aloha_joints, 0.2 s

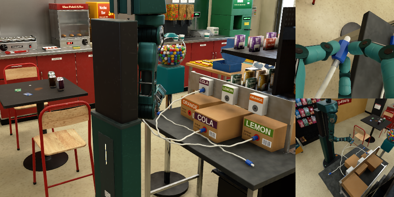R joints -34 -14 114 51 -92 38, 262 292 89, 30 64 -71, 95 -30 13, 16, tips 0 -17 150, 13 7 148, -15 9 150. Torso joints 755. Base. Camera -854 -1047 739, 63 71 -31, 75 -66 0
[-0.600, -0.237, 1.987, 0.890, -1.609, 0.670, 0.11, 0.000, -0.017, 0.150, 0.013, 0.007, 0.148, -0.015, 0.009, 0.150, 0.755, 0.000, 0.000, 0.000]

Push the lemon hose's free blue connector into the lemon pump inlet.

[-0.552, -0.247, 2.106, 0.953, -1.808, 0.937, 0.13, 0.000, 0.014, 0.129, 0.012, 0.007, 0.148, 0.022, -0.012, 0.117, 0.755, 0.000, 0.000, 0.000]
